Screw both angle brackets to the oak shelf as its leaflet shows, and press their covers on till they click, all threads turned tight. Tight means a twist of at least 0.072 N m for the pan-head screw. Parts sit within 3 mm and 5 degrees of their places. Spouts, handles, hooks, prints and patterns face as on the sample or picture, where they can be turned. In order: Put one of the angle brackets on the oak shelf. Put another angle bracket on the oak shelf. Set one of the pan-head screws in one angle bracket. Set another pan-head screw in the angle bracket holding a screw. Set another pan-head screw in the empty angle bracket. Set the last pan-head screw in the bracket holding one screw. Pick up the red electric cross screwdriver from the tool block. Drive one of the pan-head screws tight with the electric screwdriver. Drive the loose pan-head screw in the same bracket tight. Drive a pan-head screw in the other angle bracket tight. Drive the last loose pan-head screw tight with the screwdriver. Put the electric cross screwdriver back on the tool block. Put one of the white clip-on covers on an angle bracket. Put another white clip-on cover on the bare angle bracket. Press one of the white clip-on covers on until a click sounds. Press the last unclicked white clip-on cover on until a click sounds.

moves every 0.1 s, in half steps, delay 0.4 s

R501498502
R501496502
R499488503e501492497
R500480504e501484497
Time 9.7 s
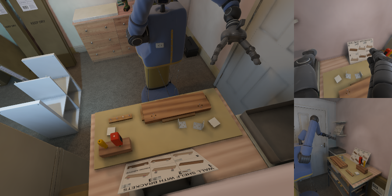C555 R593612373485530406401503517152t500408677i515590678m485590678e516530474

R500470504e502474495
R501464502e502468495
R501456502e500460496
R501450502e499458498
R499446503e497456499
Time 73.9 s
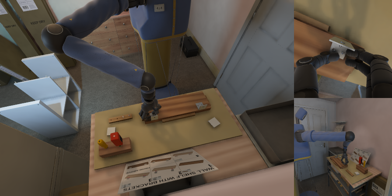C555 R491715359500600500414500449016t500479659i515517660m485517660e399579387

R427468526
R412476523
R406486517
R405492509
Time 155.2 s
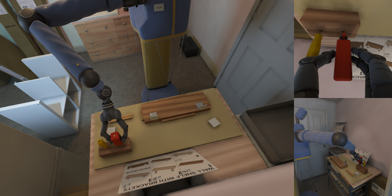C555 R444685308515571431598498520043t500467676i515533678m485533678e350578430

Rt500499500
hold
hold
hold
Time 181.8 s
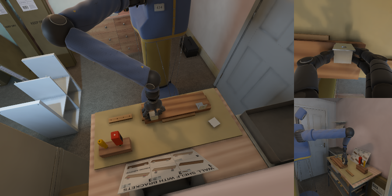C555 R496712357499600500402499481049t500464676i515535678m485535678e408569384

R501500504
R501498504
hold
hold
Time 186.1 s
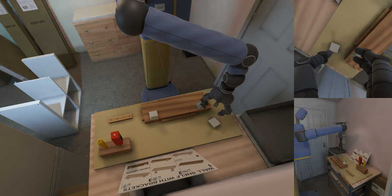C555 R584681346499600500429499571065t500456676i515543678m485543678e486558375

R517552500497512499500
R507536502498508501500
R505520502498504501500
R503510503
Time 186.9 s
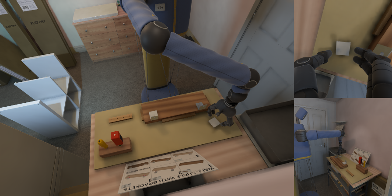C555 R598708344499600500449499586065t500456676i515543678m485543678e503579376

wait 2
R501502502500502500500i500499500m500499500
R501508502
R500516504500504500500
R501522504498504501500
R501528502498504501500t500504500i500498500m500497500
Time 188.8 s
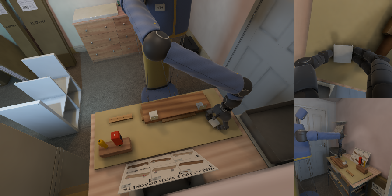C555 R597721344499600500452500588062t500457676i515542678m485542678e504588376

Rt500505500i500495500m500495500
Rt500505499i500496499m500496499
Rt500516496i500488497m500488497
Rt500526491i500480494m500480494
Rt500527491
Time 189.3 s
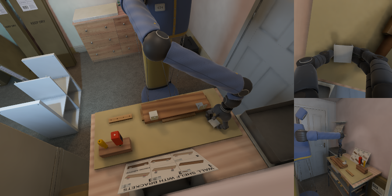C555 R597721344499600500452500588052t500462677i515537678m485537678e504588376

Ri500479495m500479495
hold
Rt500525492i500480495m500480495
hold
Rt500524493m500481495
R501490502i500481495
R501482502
R501464504498498501500
R500448506500492500500
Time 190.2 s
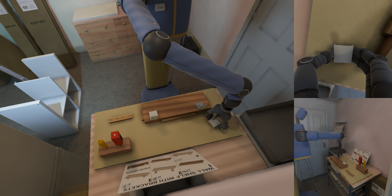C555 R597721344499600500452500588049t500464676i515535678m485535678e504588376

R497430510501482502500
R494420511501474502500
R492416518500468500500e492432501
R492414523500464500500
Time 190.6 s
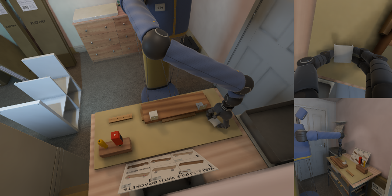C555 R597716345499600499451500587049t500464676i515535678m485535678e503586376

R487416528500460500500
R483420534503460501500
R479424540503460501500
R476432548502460499500
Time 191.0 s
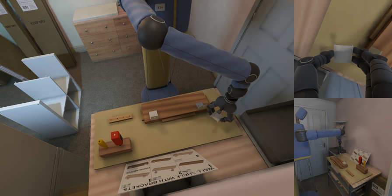C555 R596697348499600499432500574049t500464676i515535678m485535678e499569376

R470446556500460500500
R467460564501462502500
R466484567503462501500
R467510564503462501500e474488499
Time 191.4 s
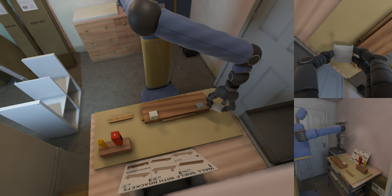C555 R592684354499600499416500554049t500464676i515535678m485535678e494558376

R469536559503460501500
R474554551500460500500
R480568538500462500500
R487574527502464499500
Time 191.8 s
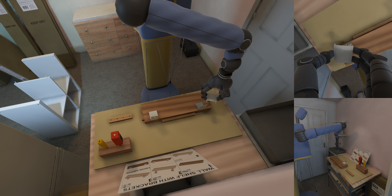C555 R584678369500600499403500524049t500464676i515535678m485535678e484548376

R492572518502466499500
R494566511500472500500
R500554504500482500500
R501544502500490500500e512526498
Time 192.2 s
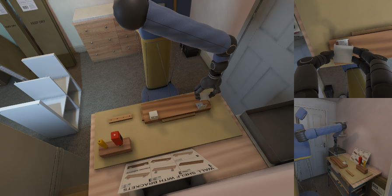C555 R579692377500600499400500496049t500464676i515535678m485535678e484554375

R501528497
R501516497
R502506499500500500500
R503502501
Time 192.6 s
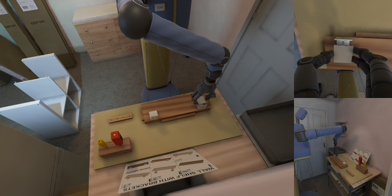C555 R578704378500600500402500482049t500464676i515535678m485535678e486560374

hold
hold
hold
hold
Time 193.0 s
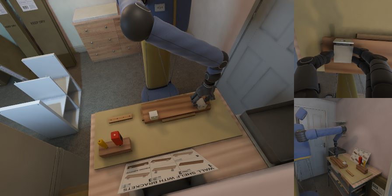C555 R578707377500600500402500481049t500464676i515535678m485535678e487562374

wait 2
R503498501
R502500499
R503504497
R504506494
R504506494
R504506494
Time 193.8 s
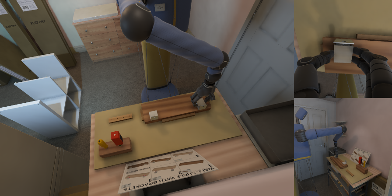C555 R579708377500600500402500481049t500464676i515535678m485535678e487562374

R503508497498502501500
R502508499
R501506502
R501502502
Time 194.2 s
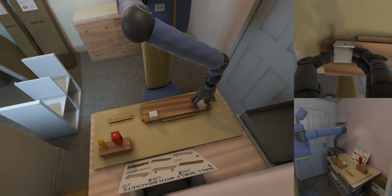C555 R579709375500600500402500481049t500464676i515535678m485535678e488563374

R501502502
hold
hold
R501502504
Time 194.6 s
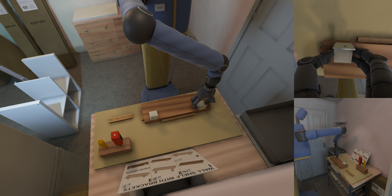C555 R579711374500600499402499481049t500464676i515535678m485535678e488565374

R501504504
R501508504
R501512504
R501514504
R501518502
R501520502
hold
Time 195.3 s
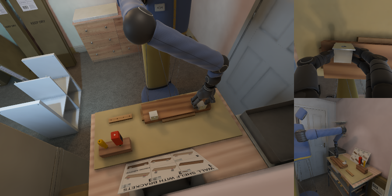C555 R579711374500600499402499481049t500464676i515535678m485535678e489565374

R499522503t500525492i500479495m500480495
hold
hold
R499518503t500527492i500478495m500478495
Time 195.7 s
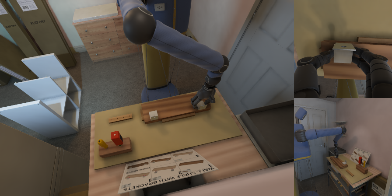C555 R579712374500600499402499481049t500464676i515536677m485535677e489566374

R500512504
R500508504
R499502503
R500500504
R500500504
R501498504
hold
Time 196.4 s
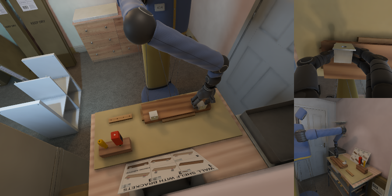C555 R579712374500600499402499481048t500464676i515535677m485535677e489565374

R501496504
Rt500526492i500479495m500479495
hold
R501498502
Rt500525492i500480495m500480495
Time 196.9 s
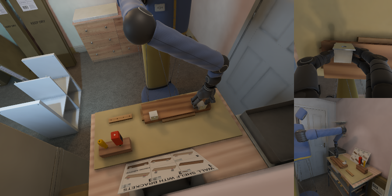C555 R579711374500600499402499481049t500464676i515535678m485535677e489565374

hold
hold
Rt500524493
hold
R501500502
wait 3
R501500504
R501502504t500519495i500485497m500485497
Rt500506499i500495499m500495499
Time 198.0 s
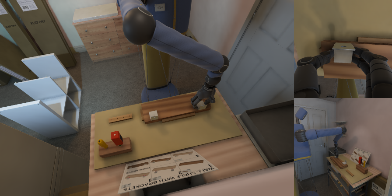C555 R579711374500600499402499481049t500464676i515535678m485535678e488565374

Rt500499500i500501500m500501500
Rt500498500i500502500m500502500
Rt500497500i500503500m500503500
Rt500497500i500504500m500504500
R501500502t500497500
Rt500497500i500504500m500504500
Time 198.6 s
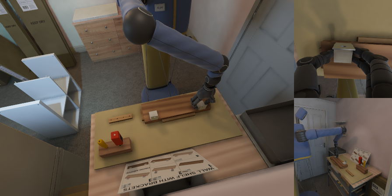C555 R579711374500600499402499481053t500462676i515537678m485537678e489565374

hold
Rt500499500
hold
Ri500502501
hold
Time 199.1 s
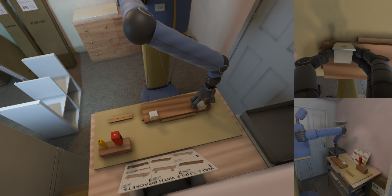C555 R579712374500600499402499481060t500458676i515541677m485541677e489565374

Rt500501500
hold
Rt500503501i500497501m500497501
Rt500504501i500496501m500496501
Rt500504500i500495500
Rt500505500i500495500m500495500
Rt500501500i500494500m500495500
Ri500495500
Rt500501500i500499500m500499500
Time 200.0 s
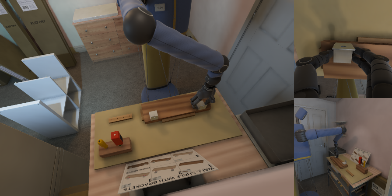C555 R579711374499600499402499481055t500461677i515539678m485539678e489565374

Rt500513497i500491498m500493498
Rt500523493i500484496m500485496
Rt500529490i500478494m500479494
Rt500527492m500480495
Rt500524493i500481495m500482496
Rt500523493
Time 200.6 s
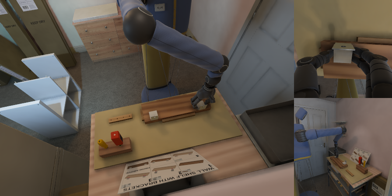C555 R579711374499600499402499481050t500463676i515536678m485536678e489565374

Rt500522494i500482496m500483496
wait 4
R501498504
R501496504
hold
R501496502
hold
hold
hold
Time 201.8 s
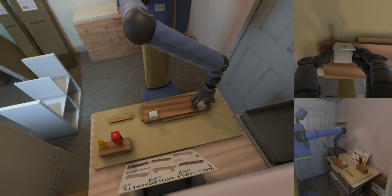C555 R579711374499600499402499481049t500464676i515536678m485536678e488565374

Rt500511497i500491498m500491498
R501496502t500499500i500499500m500499500
Rt500499500i500501500m500501500
Rt500498500i500503500m500503500
Rt500499500i500503500m500503500
Rt500499500
hold
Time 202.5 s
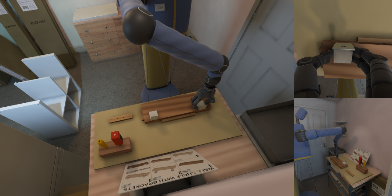C555 R579711374500600499402500481052t500462676i515536678m485536678e488565374

hold
Rt500504500i500495500m500495500
hold
Rt500501500i500495500
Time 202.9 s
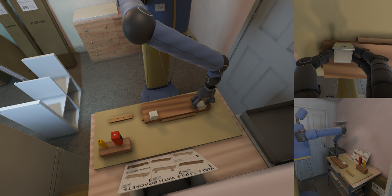C555 R579711374500600499402500481056t500461676i515539678m485539678e488565374

Rt500505499i500497499
Rt500516496i500489497m500489497
Rt500527492i500481495m500481495
Rt500529490i500478494m500478494
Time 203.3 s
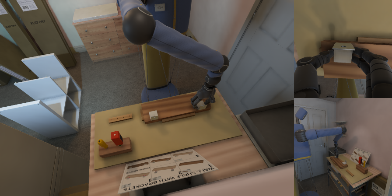C555 R579711374500600499402500481052t500462677i515536678m485536678e488565374

hold
Rt500526492
Rt500525492i500479495m500480495
Ri500480495
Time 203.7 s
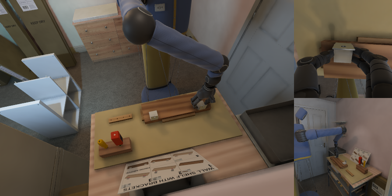C555 R579711374500600499402500481049t500464676i515536678m485535678e488565374

R501494504t500524493
R501490504m500481495
R501486504
R501482504
R501482504
R501486504
hold
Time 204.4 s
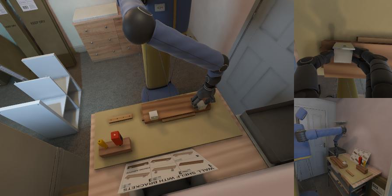C555 R579710375500600499402500481049t500464676i515536678m485536678e488564374

R503502501
R503508501
R503512501
R503510501
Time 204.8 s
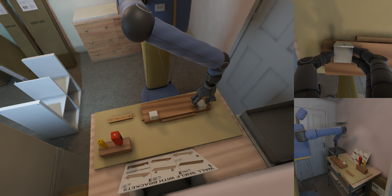C555 R579707375500600499402500481049t500464676i515536678m485536678e487562374

R501508502
R501506502
R501504502
hold
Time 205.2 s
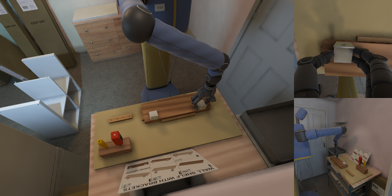C555 R579710375500600499402499481049t500464676i515536678m485536678e488564374

hold
R501498504
hold
hold
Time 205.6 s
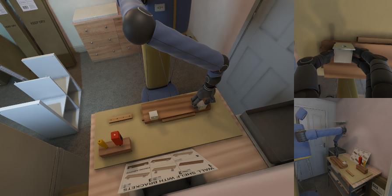C555 R579711374500600499402500481049t500464676i515536678m485536678e488565374

R501500502
R501502502
R501506504
R501510504
R501514502
R501518502
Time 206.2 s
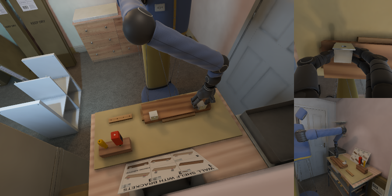C555 R579711374500600499402500481049t500464676i515536678m485535678e488565374

R501520504
R501522504
hold
hold
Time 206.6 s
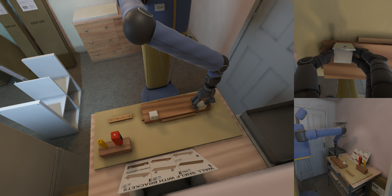C555 R579712374500600499402500481049t500464676i515535677m485535677e489566374

Rt500525492m500480495
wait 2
R499518503t500526492i500478495m500479495
R499514503
R499510503
R500504504
R500500504
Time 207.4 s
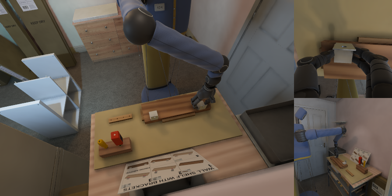C555 R579712374500600499402499481049t500465676i515536677m485536677e489566374

R500498504
hold
hold
R501498504
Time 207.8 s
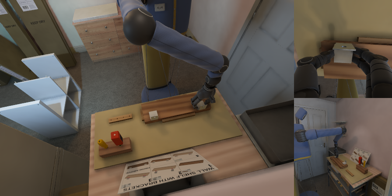C555 R579712374500600499402499481049t500465676i515536677m485536677e489566374

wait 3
Rt500520495i500484497m500484497
Rt500507498i500495499m500495499
R501500502t500499500i500501500m500501500
Rt500498500i500502500m500502500
Rt500497500i500503500m500503500
Rt500497500i500504500m500503500
Rt500497500m500503500
Rm500503500
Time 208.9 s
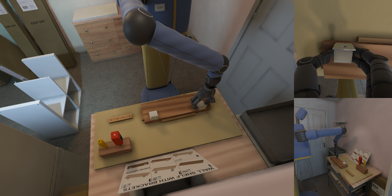C555 R579712374500600499402499481054t500462676i515538678m485538677e488566374

Rt500498500i500503500m500503500
hold
Rm500502500
Rm500502500
hold
R501498504
R501492504i500501501
R500484504m500499500
R493468503i500499500e490476502
R484454502t500498501i500499500m500500501
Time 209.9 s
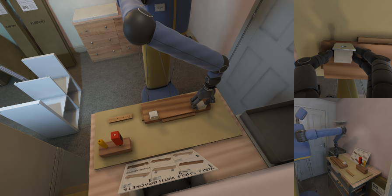C555 R579712374500600499402499481061t500459676i515541677m485542677e488566374

R466444500i500501500
R445444497i500501500
R423450489
R409460486
